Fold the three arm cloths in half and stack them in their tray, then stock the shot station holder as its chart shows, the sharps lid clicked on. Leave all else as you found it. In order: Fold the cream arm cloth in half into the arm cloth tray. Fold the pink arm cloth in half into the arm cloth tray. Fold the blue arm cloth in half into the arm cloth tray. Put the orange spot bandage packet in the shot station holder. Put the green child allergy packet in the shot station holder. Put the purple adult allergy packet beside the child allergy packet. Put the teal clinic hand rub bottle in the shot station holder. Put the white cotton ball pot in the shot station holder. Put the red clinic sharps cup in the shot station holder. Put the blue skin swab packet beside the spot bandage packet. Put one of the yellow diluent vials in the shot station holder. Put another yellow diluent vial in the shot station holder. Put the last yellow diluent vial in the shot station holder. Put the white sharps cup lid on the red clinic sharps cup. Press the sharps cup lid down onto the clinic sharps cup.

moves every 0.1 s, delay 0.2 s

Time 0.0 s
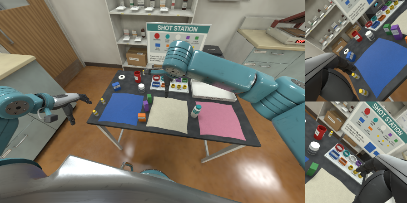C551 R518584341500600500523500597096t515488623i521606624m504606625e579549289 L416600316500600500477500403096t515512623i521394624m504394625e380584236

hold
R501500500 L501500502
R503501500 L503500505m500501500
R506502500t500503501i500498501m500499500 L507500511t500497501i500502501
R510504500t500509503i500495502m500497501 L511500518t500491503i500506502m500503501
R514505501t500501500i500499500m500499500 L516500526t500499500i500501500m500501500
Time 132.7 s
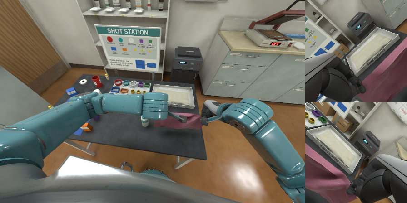C551 R559604311500600500513500599000t511551619i520540621m504558623e605591246 L509604317500600500486500401000t511451620i520461621m504442624e438578310

hold
Rm501494498
hold
hold
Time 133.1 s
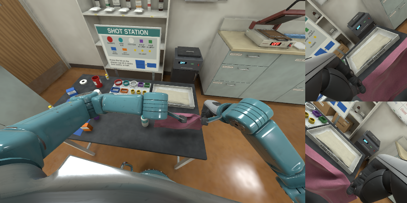C551 R559604311500600500513500599000t511551619i520540622m504558623e605591246 L509604317500600500486500401000t511451620i520461621m504442624e438578310

hold
Rt508520489
hold
hold
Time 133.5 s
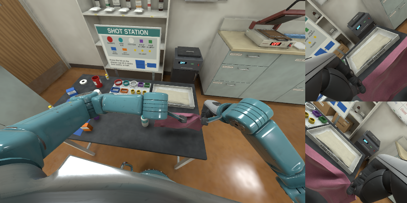C551 R559604311500600500513500599000t511551619i520540622m504557623e605591246 L509604317500600500486500401000t511451620i520461621m504442624e438578310

hold
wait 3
R500500501 L500500501
R500499502501500500500 L500499503501500499500e498493504
R500499505502500500500 L500499506e496489506
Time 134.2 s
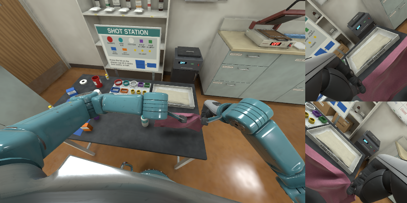C551 R559604311500600500513500599000t511551619i520540622m504557623e605591246 L509604317500600500486500401000t511451620i520461621m504442624e438578310

R500499508502500500500 L500499508502500500500e496489506
R500499511503500500500 L500499511503500500500
R500498513504500499500 L499499514504500499500
R500498516505501499500 L499498517505500499500
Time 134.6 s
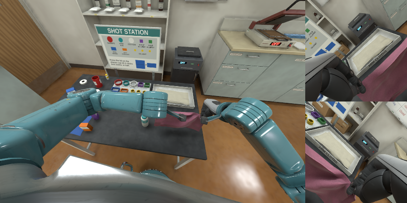C551 R559604313500600502513498599000t511551619i520540622m504557623e605591247 L509604319500600501486501401000t511451620i520461621m504442624e437575312

R500498519506501499500 L499497519506499499500
R500498522507500499500 L500497522506499499500
R501498524507500499500 L500498525507500499500
R501498527507500499500 L500498527507500499500
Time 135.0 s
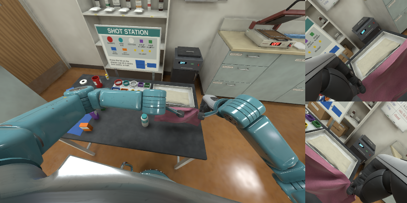C551 R559603320501600509514491599000t511551619i520540622m504557623e603591249 L509603327501600508487509401000t511451620i520461621m504442624e435573312

R501498529507500499500 L500498529507500499500e493492503
R501498531506500499500 L501499531506500499500e494492503
R501499532505500500500 L501499532506500499500e496494503
R502500532505500500500 L501500532505500499500e498499501
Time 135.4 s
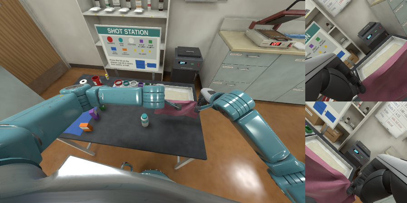C551 R559602331503598518513481597000t511551619i520540622m504558623e601591252 L509602338502598518487518402000t511451620i520461621m504442624e432571313

R503501532505500499500 L502500533504500499500e499501499
R503500532504500499500 L502500532503500499500
R502501532504500500500 L502501532504500499500
R502501532504500500500 L502501532504500499500
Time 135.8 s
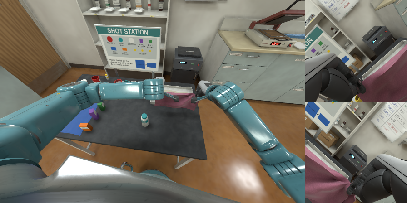C551 R560602343503597524513476596000t511551619i520540622m504558623e598590258 L509601350503597524488524404000t511451620i520461621m504442624e431569314

R502501532504500500500 L503501532504500499500
R503500531503500499500 L503500531504501499500
R502500520502500499500i498487492 L501500520
Ri499489493 L500500508501500500500
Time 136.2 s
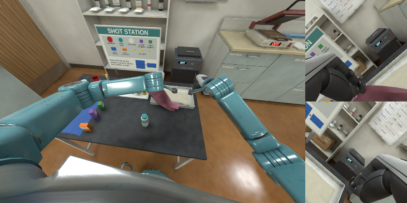C551 R561602359504595530513470595000t511552619i520540622m504558624e594588264 L510602366504596529488530405000t511451620i520461621m504442624e433569314

L500500500
Rt507518490
Rt505511495i500493496m500496498
Rt504504499i501498499m500499500 L500500500
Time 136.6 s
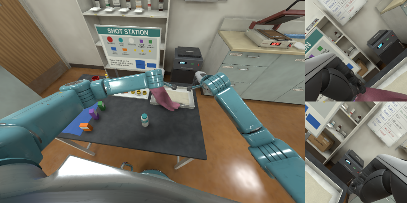C551 R561602364505595531513469594000t511552619i520541621m504558624e592587266 L511602371505595531488532406000t511451620i520461621m504442624e434568315

R500500500t503497502i503502502m500502501
Rt503491503i503506503m500504501
hold
Rt501493502m500501500
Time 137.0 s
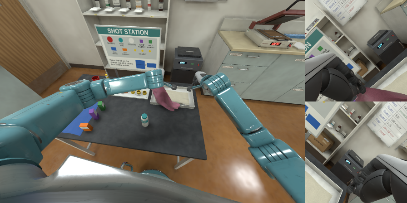C551 R561602364504595531513468594000t511551620i522543623m504560625e592587266 L511602371505595531488532406000t511451620i520461621m504442624e434568315

Ri501504501
hold
hold
Rt501495503i502506503m500496501
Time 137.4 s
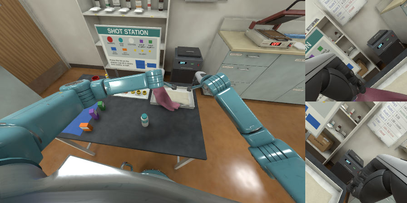C551 R561602364504595531513469594000t511547620i522545623m504562625e592587266 L511602371505595531488532406000t511451620i520461621m504442624e434568315

Rm500496500
Ri501502501m500495500
Rt501501501i499500500m500494500
Rt502501500m500495500
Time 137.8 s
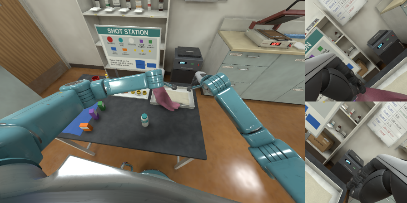C551 R561602364504595531513469594000t512542623i524551626m504559626e592587266 L511602371505595531488532406000t511451620i520461621m504442624e434568315

Rt502501500m500494500
Rt502507497i498494498m500497498
Rt503520492i497486494m501494496
Rt503521491i497485493m501494496
